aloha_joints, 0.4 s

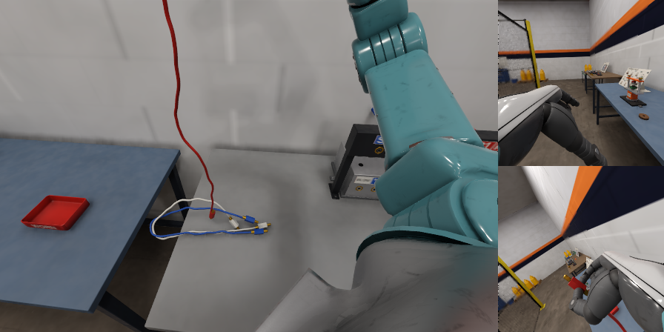R joints 108 53 -43 94 107 -67 82, 439 -171 1561, 0 97 -25, 100 1 3, 4, tips 18 34 106, 18 60 108, 6 45 63. L joints -36 42 37 134 19 -48 86, 394 476 1064, 68 -21 -70, -52 -82 -25, 72, tips 15 12 123, 16 -106 124, 6 -44 74. Torso joints 388. Base. Head -42 42. Camera 105 -56 1452, 55 -50 -67, -67 -74 0
[-0.631, 0.736, 0.653, 2.337, 0.329, -0.835, 1.502, 0.75, 0.015, 0.012, 0.123, 0.016, -0.106, 0.124, 0.006, -0.044, 0.074, 1.882, 0.927, -0.747, 1.638, 1.872, -1.169, 1.432, 0.04, 0.018, 0.034, 0.106, 0.018, 0.060, 0.108, 0.006, 0.045, 0.063, 0.388, 0.000, 0.000, 0.000, -0.733, 0.734]

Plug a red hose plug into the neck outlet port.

[-0.634, 0.739, 0.660, 2.341, 0.335, -0.838, 1.503, 0.75, 0.015, 0.012, 0.123, 0.016, -0.106, 0.124, 0.006, -0.044, 0.074, 1.978, 0.867, -0.790, 1.596, 1.810, -1.170, 1.550, 0.00, 0.020, 0.057, 0.090, 0.023, 0.037, 0.092, 0.006, 0.044, 0.064, 0.387, 0.000, 0.000, 0.000, -0.732, 0.734]
